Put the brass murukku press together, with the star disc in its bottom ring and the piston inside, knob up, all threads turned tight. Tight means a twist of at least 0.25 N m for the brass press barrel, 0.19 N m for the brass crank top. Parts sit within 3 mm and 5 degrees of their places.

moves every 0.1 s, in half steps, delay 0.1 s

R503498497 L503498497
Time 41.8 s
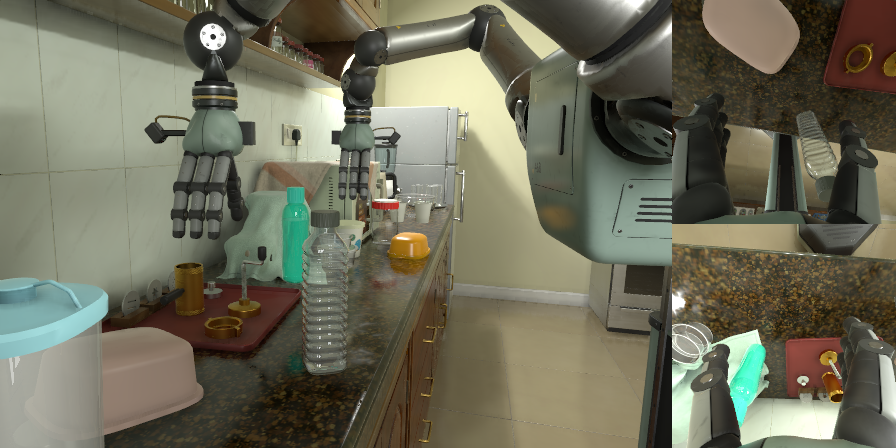C509 R514520532500600500486500401126t500425645i523574647m500574647r477574647e586428545 L461520423500600500515500599126t500576645i523426647m500426647r477426647e511433366

R503492497 L503492497
R503478497e494480497 L503480497e499484504
R503462497e493464499 L503464497e499468504
R503450497e494454497 L503450497e499458504
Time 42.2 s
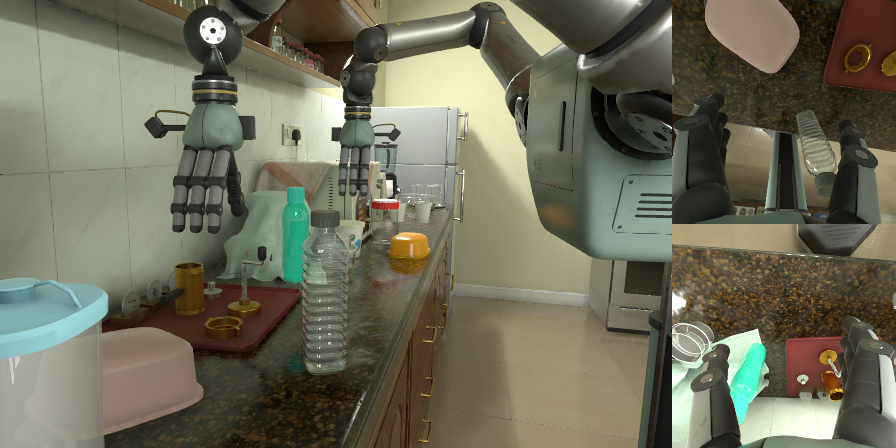C509 R514516532500600500486500401126t500425645i523574647m500574647r477574647e586424545 L461516423500600500515500599126t500576645i523426647m500426647r477426647e511429366

R503448497e496454496 L503448497e500458506
R501450499e494456497 L501450499e500458506
R501464499e492462500 L501464499e497464506
R500478497e490470502 L501480499e494474503
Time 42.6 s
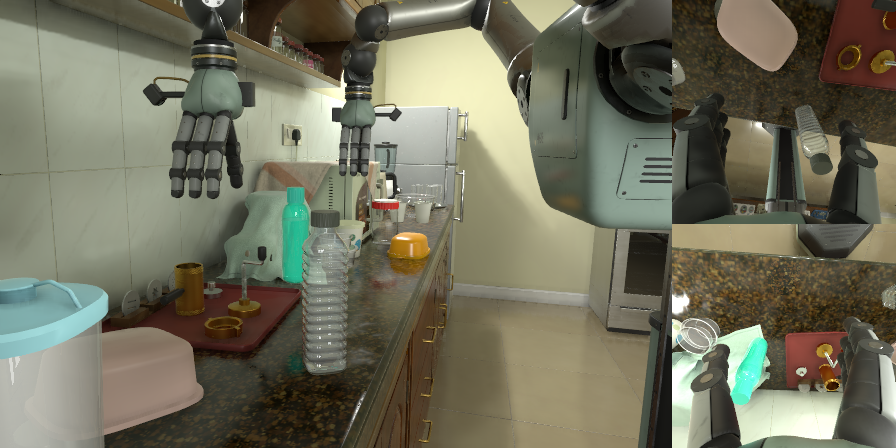C509 R514506532500600500486500401126t500425645i523574647m500574647r477574647e586415545 L461505423500600500515500599126t500576645i523426647m500426647r477426647e511420366

hold
hold
hold
hold
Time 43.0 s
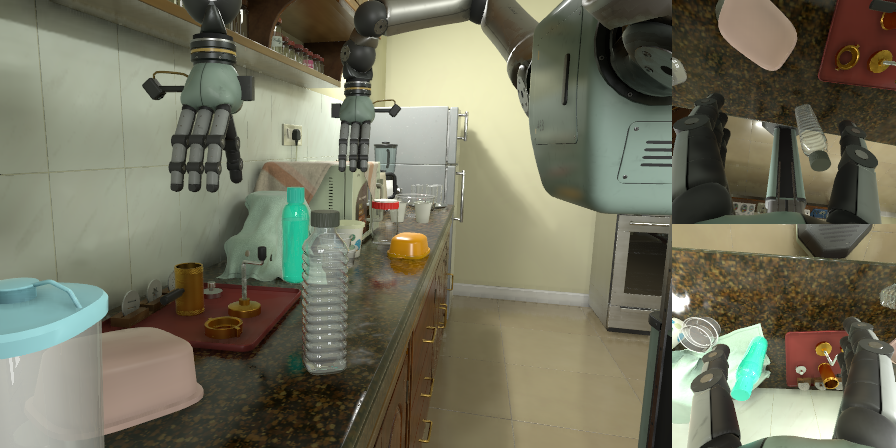C509 R513505532500600499486499401126t500425645i523574647m500574647r477574647e586413545 L461505423500600500515500599126t500576645i523426647m500426647r477426647e511418366

hold
B499499503
B498498509
B496495518
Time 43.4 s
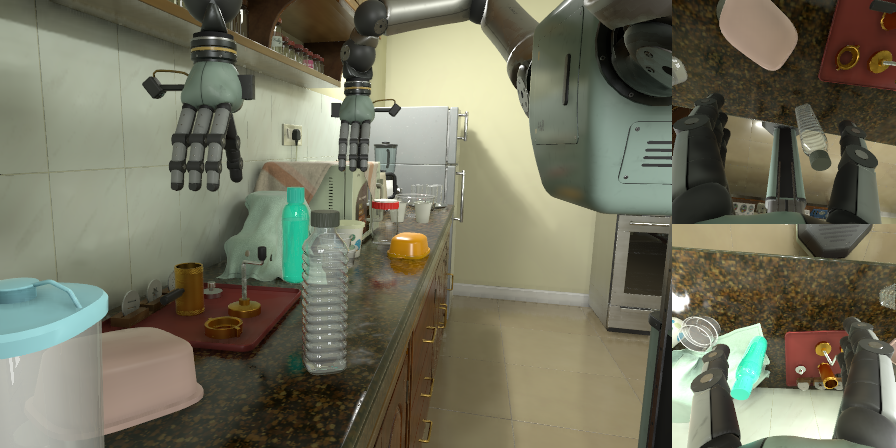C509 R513505531500600500488499401126t500425645i523574647m500574647r477574647e585413545 L461505422500600500514500599126t500576645i523426647m500426647r477426647e512418365

B494492528
B493490537
B491488544
B489485552
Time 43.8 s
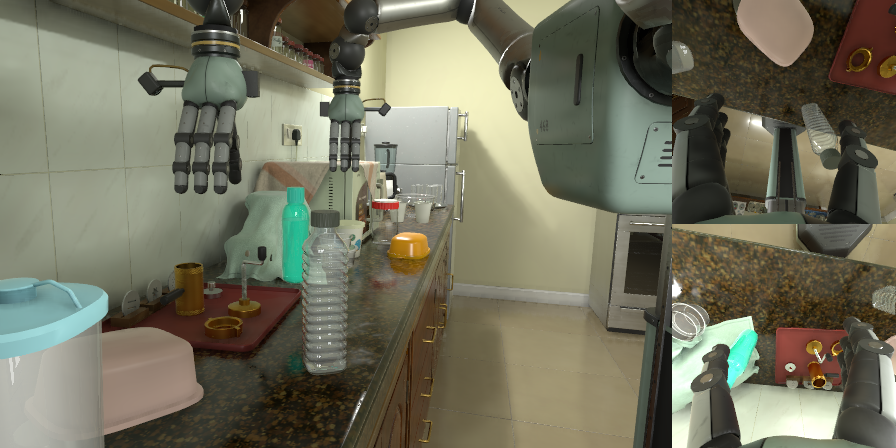C509 R505505524500600499498499400126t500425645i523574647m500574647r477574647e575413546 L466505410500600500503500600126t500576645i523426647m500426647r477426647e522418359

B488483559
B487482565
B486481569
B486479573
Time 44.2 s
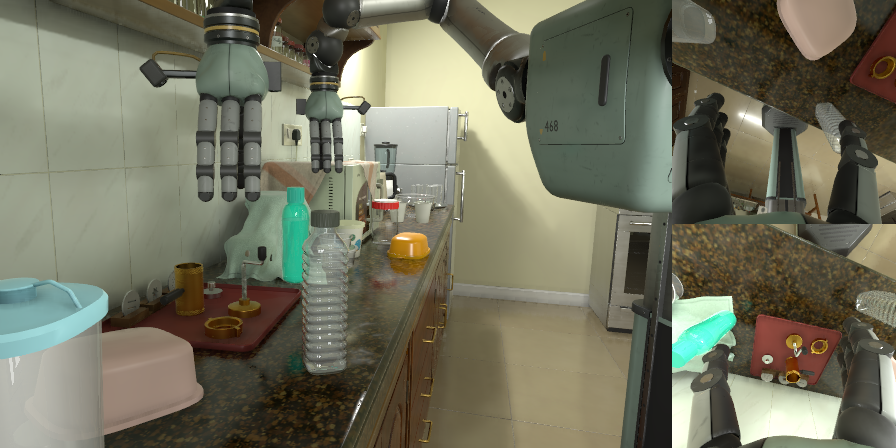C509 R492505509500600499518499402126t500425645i523574647m500574647r477574647e557413544 L476505389500600500483500599126t500576645i523426647m500426647r477426647e541418350

R504498498 B485478577
B485478578
L504498498 B484477580
B484477579
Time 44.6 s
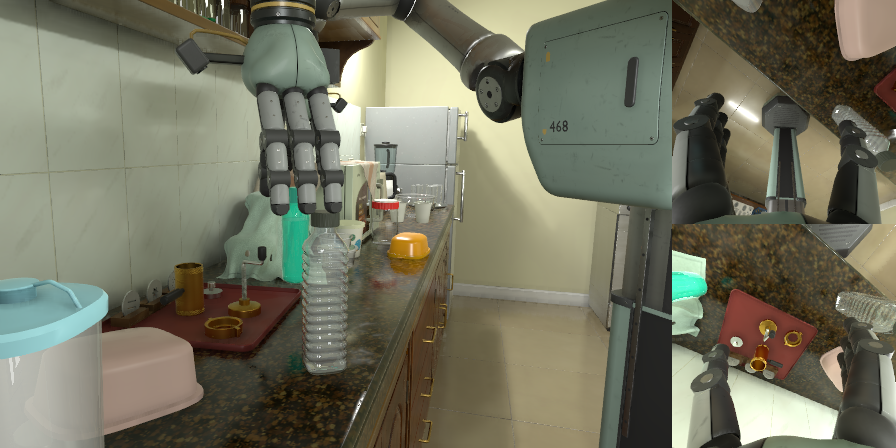C509 R483505491500600500538500407126t500425645i523574647m500574647r477574647e541413539 L492505370500600500463500593126t500576645i523426647m500426647r477426647e560418346

B484477581
B486479575
B486480571
B486480570
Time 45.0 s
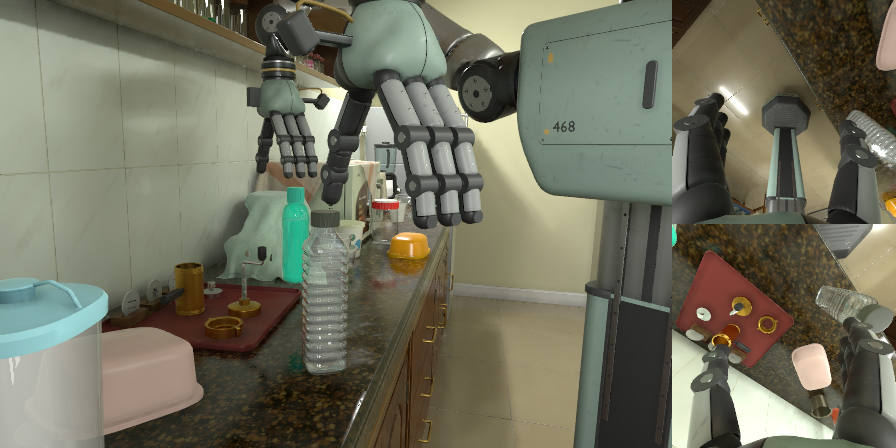C509 R477505468500600500559500419126t500425645i523574647m500574647r477574647e522413529 L514505353500600500442500582126t500576645i523426647m500426647r477426647e586418346

B487482563
B489484558
B490486551
B491488543
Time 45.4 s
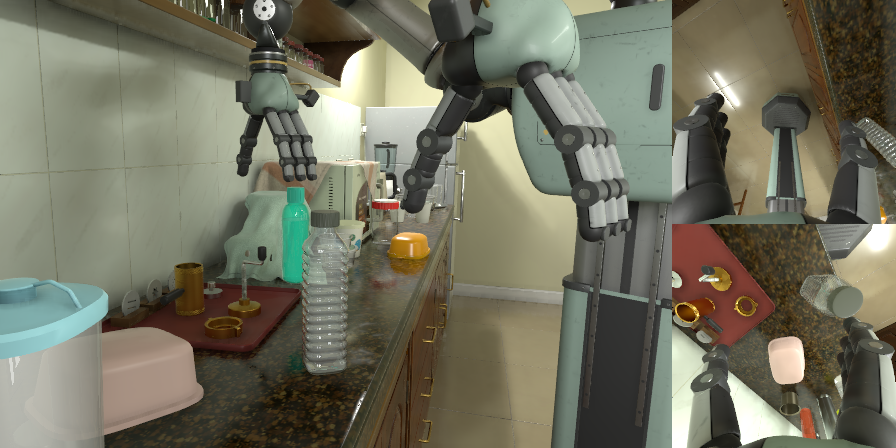C509 R476505449500600500573500431126t500425645i523574647m500574647r477574647e508413517 L534505343500600500428500569126t500576645i523426647m500426647r477426647e607418350

B493491534
B495493525
B497496516
hold
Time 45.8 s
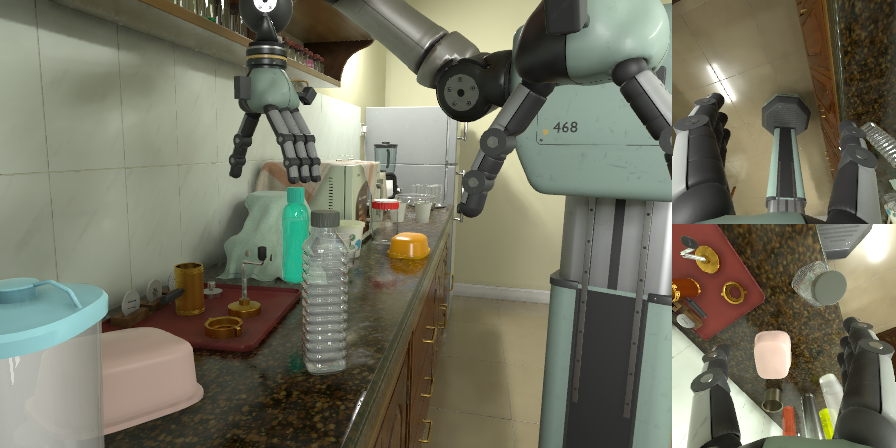C509 R476505439500600500579500439126t500425645i523574647m500574647r477574647e501413509 L545505340500600500421500562126t500576645i523426647m500426647r477426647e619418355

hold
hold
hold
hold
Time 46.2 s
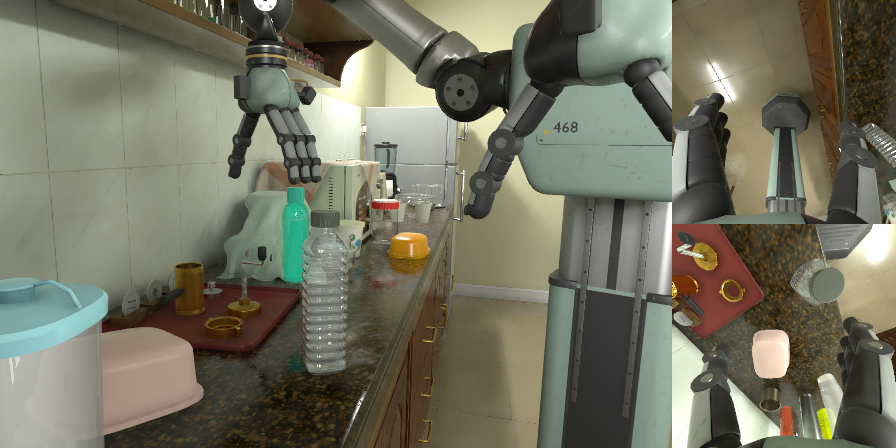C509 R476505439500600500579500439126t500425645i523574647m500574647r477574647e501413508 L545505339500600500421500562126t500576645i523426647m500426647r477426647e619418355

R493502513499512501500t500501500i500499500m500499500r500499500
R479508527496524504500t500505500i500495500m500495500r500495500
R463516542493538504500t500508500i500492500m500492500r500492500e497522541
R453520555490550504500t500510500i500490500m500490500r500490500e503524549
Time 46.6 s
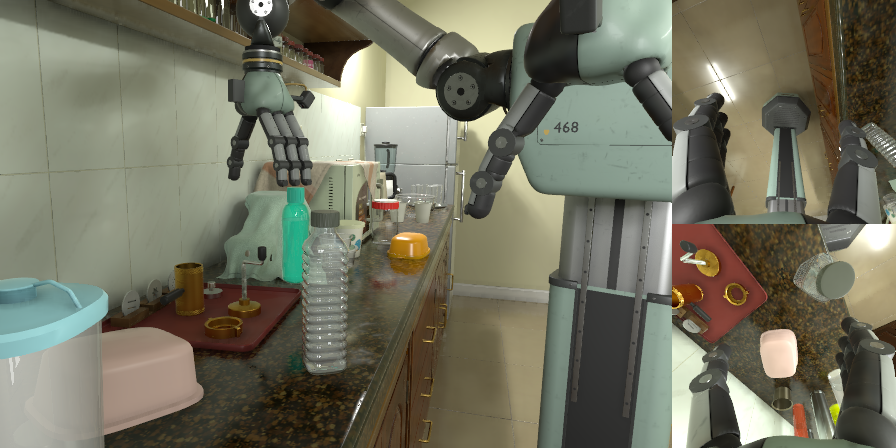C509 R473507443499600498571499430125t500428645i523570647m500570647r477570647e500415512 L545505339500600500421500562126t500576645i523426647m500426647r477426647e619418355

R443522565487560505500t500510500i500490500m500490500r500490500e500542564
R439526569485566505500t500508500i500490500m500490500r500490500e501548565
R437530572485570505500t500507499i500490499m500490499r500490499e507544562
R435530574484570502500t500506499i500489499m500489499r500489499e508546558
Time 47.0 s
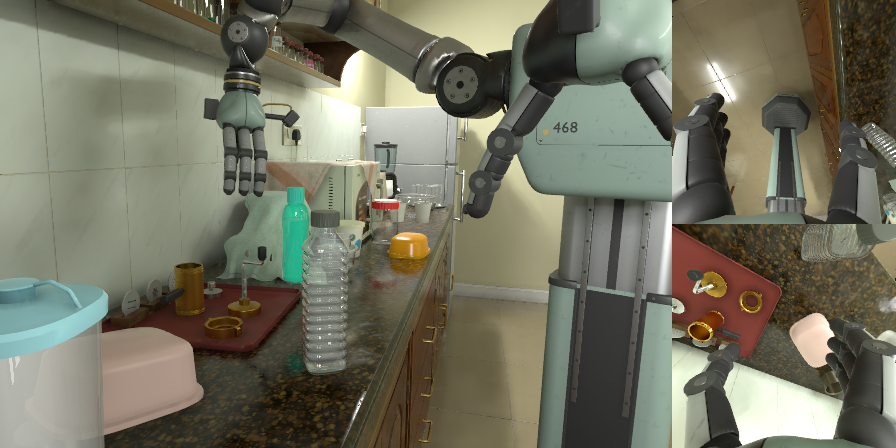C509 R457514459492599488525490404099t500440646i523556647m500556647r477556647e502426530 L545505340500600500421500562126t500576645i523426647m500426647r477426647e619418355

R438532571483566500500t500506500i500489500m500489500r500489500e508552555
R438532571482566499500t500507499i500489500m500489500r500489500e511548549
R437534572480568498500t500508499i500489500m500489500r500489500e514538541
R438534571479566496500t500509500i500489500m500489500r500489500
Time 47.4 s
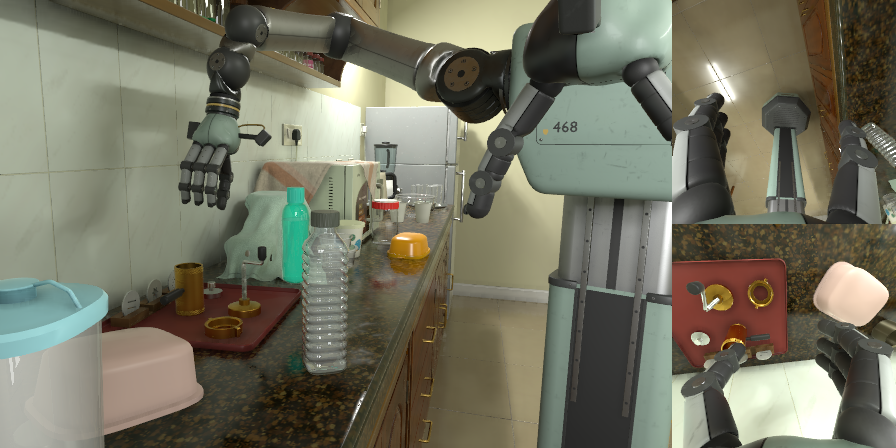C509 R444520472487597481480478404081t500446645i523544646m500544646r477544646e504435539 L545505340500600500421500562126t500576645i523426647m500426647r477426647e619418355

R439536569479566493500t500510500i500488500m500488500r500488500
R439538569477566492500t500510500i500488500m500488500r500488500
R439540569477566492500t500510500i500488500m500488500r500488500
R439542569476564491500t500510500i500490500m500490500r500490500
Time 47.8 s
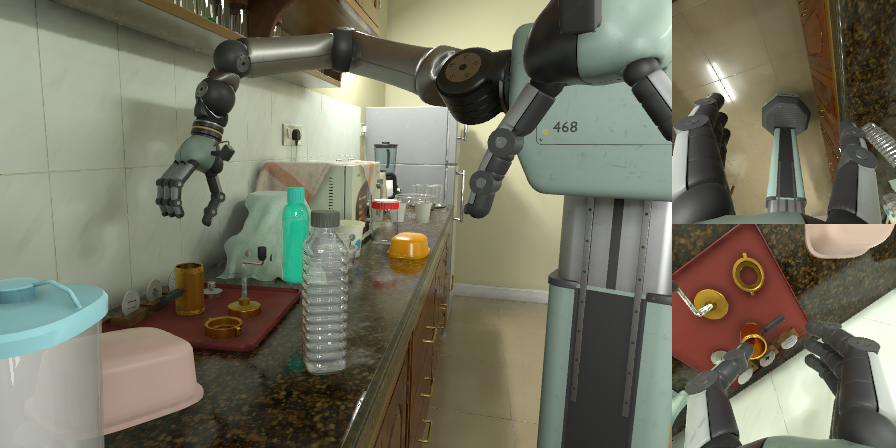C509 R428530489480594472431466436054t500457645i523529647m500529647r477529647e507442546 L545505340500600500421500562126t500576645i523426647m500426647r477426647e619418354

R441544568473564491500t500511500i500495500m500495500r500495500
R441548565471564489500t500512500i500496500m500496500r500496500
R445552563471562486500t500512500i500498500m500498500r500498500
R450558558470560485500t500502500
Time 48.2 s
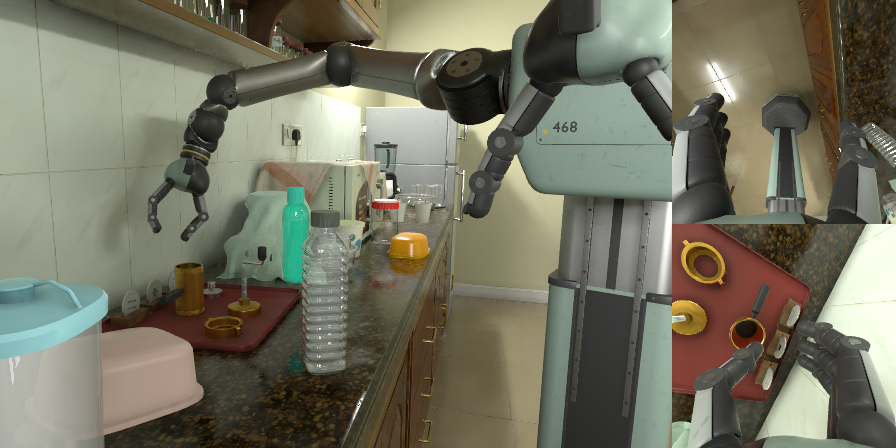C509 R415541504473589464408465483035t500470645i523523646m500523646r477523646e505451548 L545505340500600500421500562126t500576645i523426647m500426647r477426647e619418354

R456562549471556484500t500510498i500494499m500494499r500494499
R468560536474548486500t500502500i500499500m500499500r500499500
R484552523481538491500
R495536511487524493500t500508498i500498499m500498499r500498499
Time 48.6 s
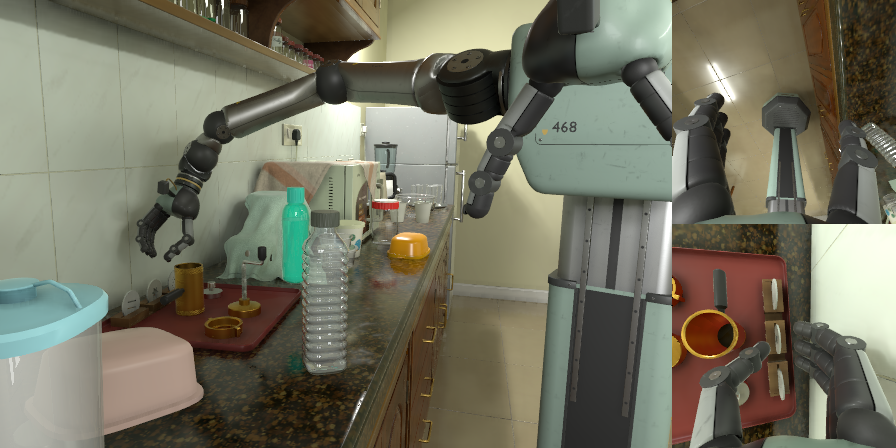C509 R407554512469585458405476521028t500474644i523520646m500520646r477520646e502458546 L545505340500600500421500562126t500576645i523426647m500426647r477426647e619418354

R502520504493514496500t500502500i500502500m500502500r500502500
hold
hold
hold
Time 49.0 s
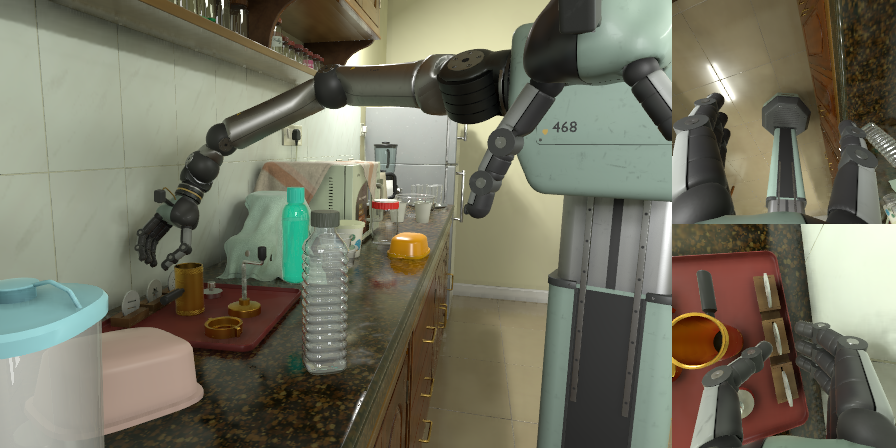C509 R406557513467584457407479530028t500477645i523522646m500522646r477522646e502461546 L545505340500600500421500562126t500576645i523426647m500426647r477426647e619418354

hold
hold
R503496500
R506494500
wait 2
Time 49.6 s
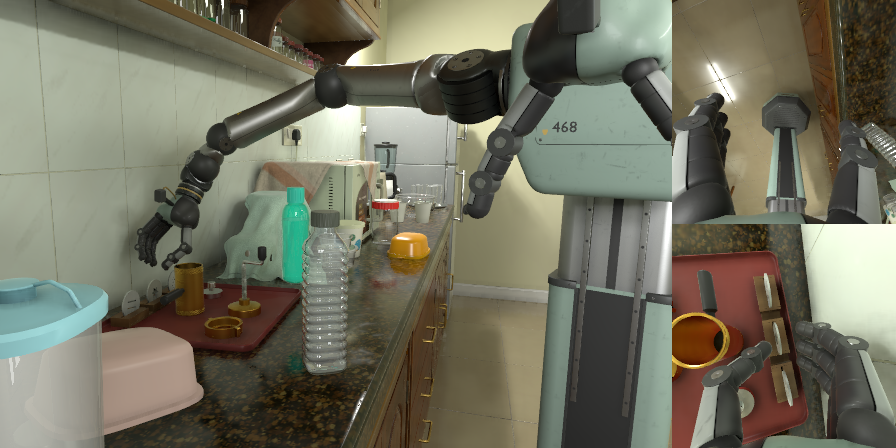C509 R407557513467584457407479530028t500477645i523522646m500522646r477522646e502461546 L545505340500600500421500562126t500576645i523426647m500426647r477426647e619418354

hold
R499508499
R497520497499498501500
R498530496
R499534499
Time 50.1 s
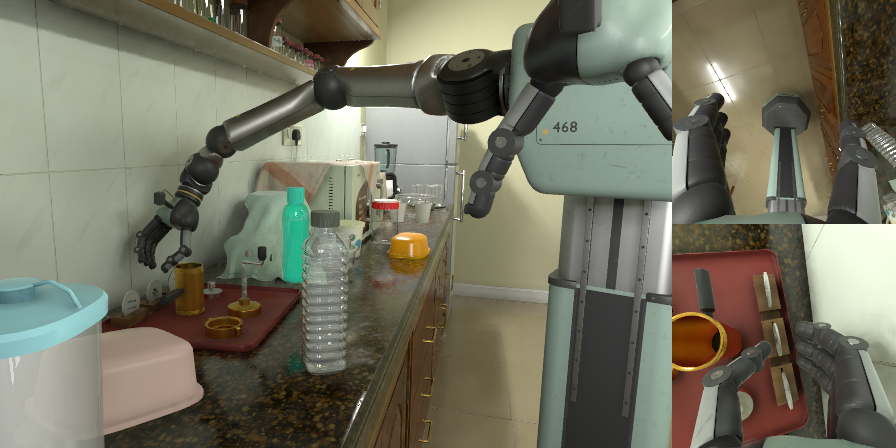C509 R406560512467584456407479530028t500477645i523522646m500522646r477522646e500463544 L545505340500600500421500562126t500576645i523426647m500426647r477426647e619418354

R501532499
R503526500t500501500i500499500m500499500r500499500
R504520501t500504500i500496500m500496500r500496500
R504514501
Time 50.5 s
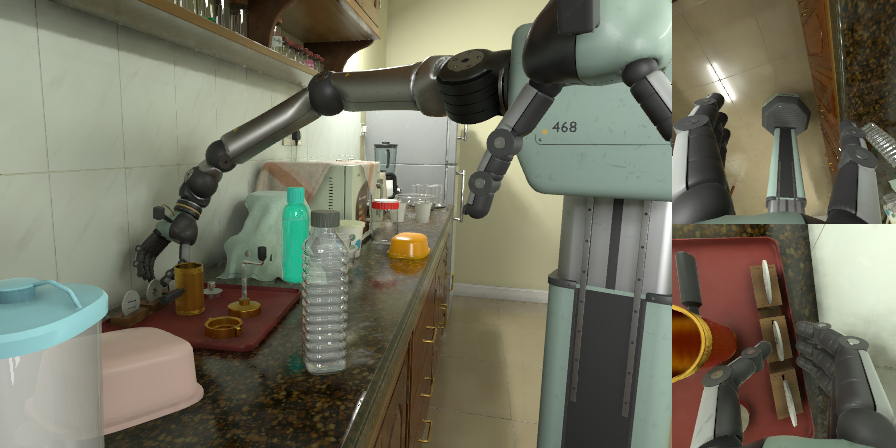C509 R405567512467584456407479529028t500477645i523522646m500522646r477522646e498466543 L545505340500600500421500562126t500576645i523426647m500426647r477426647e619418354

R503506500t500504500i500496500m500496500r500496500
Rt500504500i500496500m500496500r500496500
Rt500504500i500496500m500496500r500496500
Rt500504500i500496500m500496500r500496500
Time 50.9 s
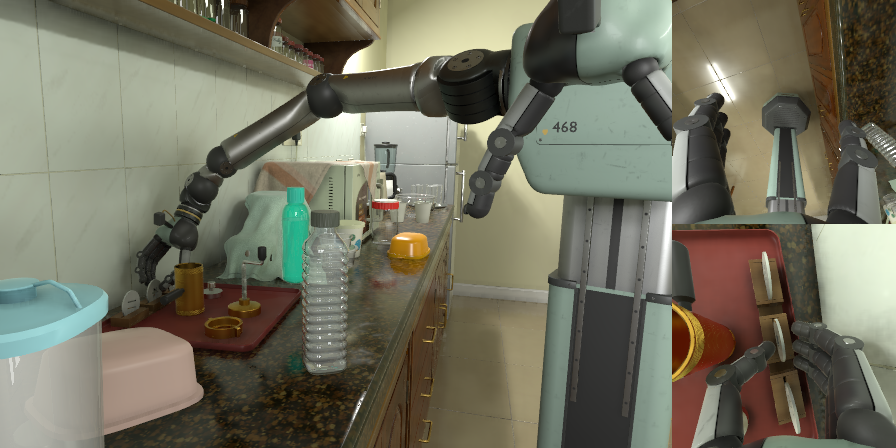C509 R405569512467584456407479530017t500481644i523517646m500517646r477516646e498467542 L545505340500600500421500562126t500576645i523426647m500426647r477426647e619418354

Rt500504500i500496500m500496500r500496500
Rt500504500i500496500m500496500r500496500
Rt500504500i500496500m500496500r500496500
Rt500504500i500496500m500496500r500496500
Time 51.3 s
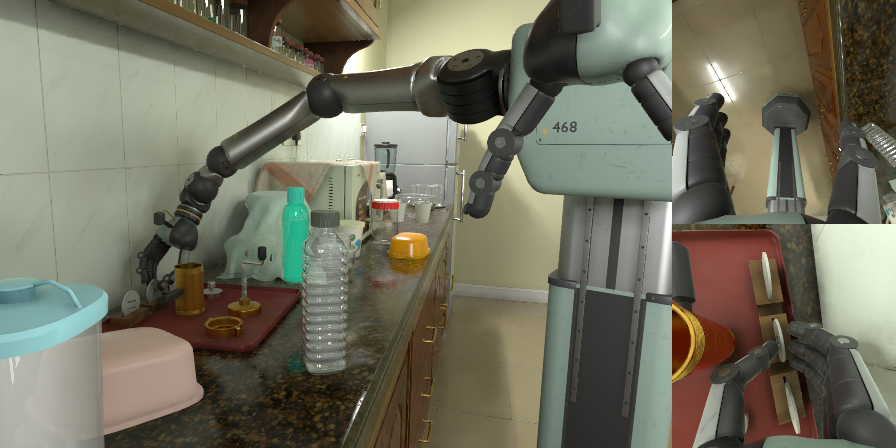C509 R405569512467584456407479530010t500485644i523513646m500513646r477513646e498467542 L545505340500600500421500562126t500576645i523426647m500426647r477426647e619418354

Rt500504500i500496500m500496500r500496500
Rt500504500i500496500m500496500r500496500
Rt500504500i500496500m500496500r500496500
Rt500499500i500501500m500501500r500501500
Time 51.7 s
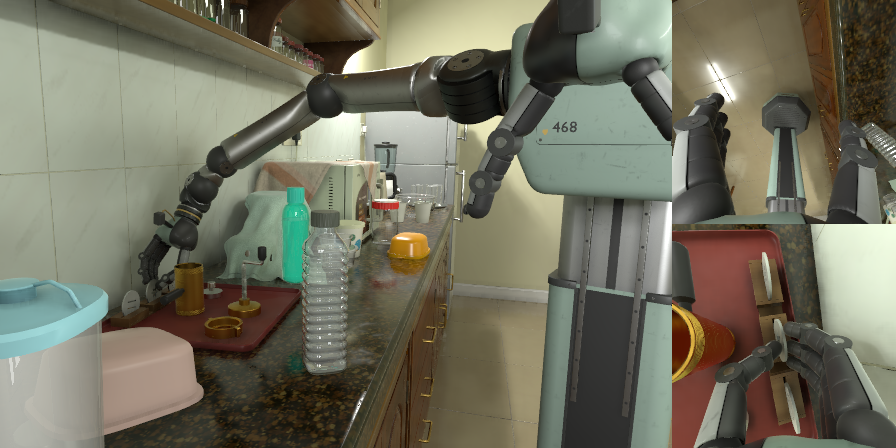C509 R405569512467584456407479530001t500489645i523508647m500508647r477508646e498467542 L545505340500600500421500562126t500576645i523426647m500426647r477426647e619418354

R504494501t500505498i500498499m500498499r500498499
R504474501501500501500t500511494i500495497m500495497r500495497
R504448498503498506500t500515493i500492497m500492497r500493497
R511420494507496513500i500493497m500492497
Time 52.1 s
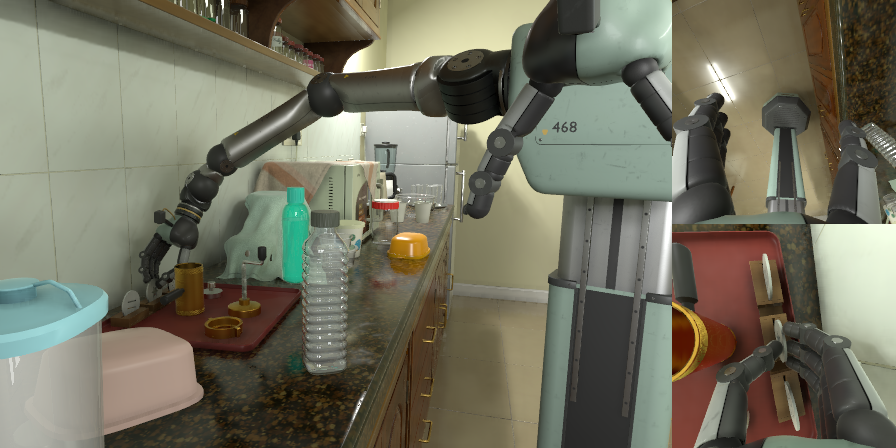C509 R405566512466584457407478529000t500491644i523507646m500508646r477507646e500464544 L545505340500600500421500562126t500576645i523426647m500426647r477426647e619418354

R522396488512494522500i500493497
R543394475515494528500r500493498
R563406458518492528500e570444548
R581440439518492528500r500493497
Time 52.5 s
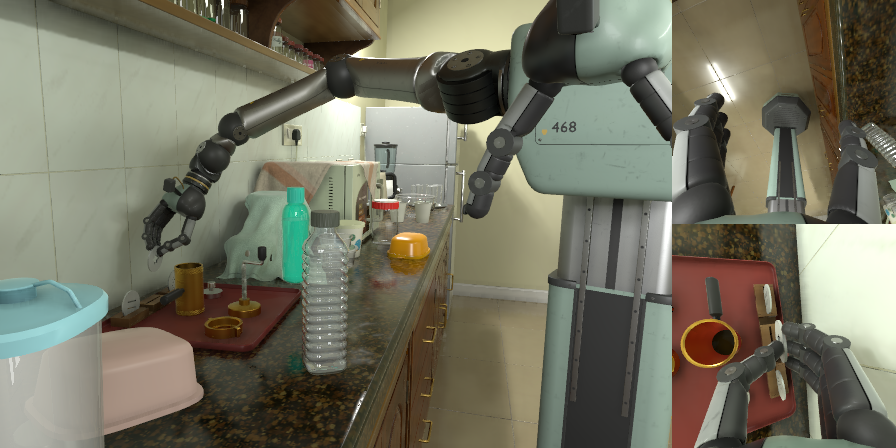C509 R412545508454581464411459523000t500491644i523507646m500507646r477506646e514450555 L545505340500600500421500562126t500576645i523426647m500426647r477426647e619418354

R595476424518492528500
R599508420519494526500
R600528421522494526500
R597542424522494526500
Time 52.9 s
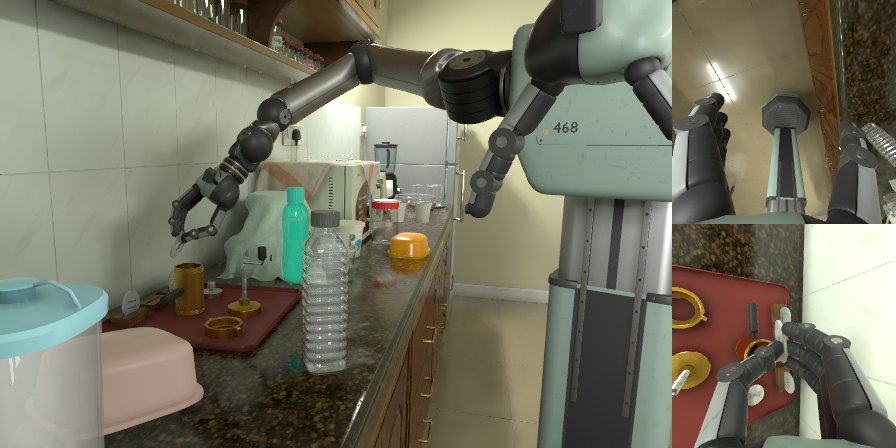C509 R431541492439574473421439511000t500491644i523507646m500507646r477506646e520446558 L545505339500600500421500562126t500576645i523426647m500426647r477426647e619418355

R593552426522494526500
R581564436522496526500
R563572449520496522500
R542568468517498517500
